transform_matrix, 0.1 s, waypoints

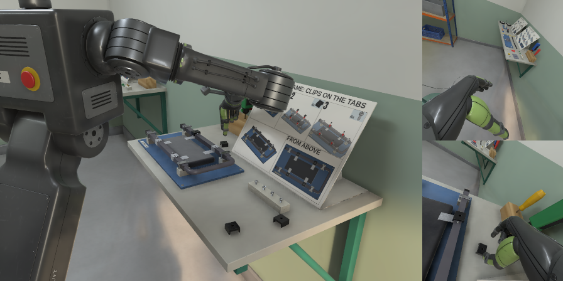R 533 -250 66, -1 5 -100, 89 45 1, 24, tips 15 19 125, 15 74 125, 6 44 74, -9 40 66, -21 39 59. L 333 481 368, 57 -50 -65, -45 -85 27, 96, tips 15 12 123, 21 -106 124, 4 -106 125, -13 -107 122, -28 -104 102. Base. Camera -515 -598 467, 87 33 -37, 36 -93 0
right matrix: -0.449 0.894 -0.013 0.533 0.892 0.449 0.055 -0.250 0.055 0.013 -0.998 0.066; gripper: 0.024; thumb: 0.015 0.019 0.125; index: 0.015 0.074 0.125; middle: 0.006 0.044 0.074; ring: -0.009 0.040 0.066; little: -0.021 0.039 0.059
left matrix: 0.684 -0.451 0.574 0.333 -0.139 -0.852 -0.505 0.481 0.716 0.266 -0.645 0.368; gripper: 0.096; thumb: 0.015 0.012 0.123; index: 0.021 -0.106 0.124; middle: 0.004 -0.106 0.125; ring: -0.013 -0.107 0.122; little: -0.028 -0.104 0.102
base: 0.000 0.000 0.000

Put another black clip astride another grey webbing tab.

right matrix: -0.548 0.837 0.009 0.535 0.837 0.548 0.008 -0.252 0.002 0.012 -1.000 0.041; middle: 0.006 0.044 0.073
left matrix: 0.683 -0.451 0.574 0.332 -0.139 -0.852 -0.504 0.482 0.717 0.265 -0.645 0.368
base: 0.000 0.000 0.001
